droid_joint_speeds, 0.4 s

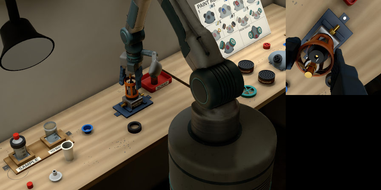R joints 11 48 105 -2 26 -125, 560 -106 117, 1 -2 -100, -90 -44 0, 58. Torso joints 376. Base. Camera -734 884 1279, 63 -49 -60, -65 -76 -6

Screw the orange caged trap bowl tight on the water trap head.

[-0.10, 0.00, 0.00, 0.00, 0.01, 2.19, 0.49, 0.000, 0.000, 0.000, 0.000]
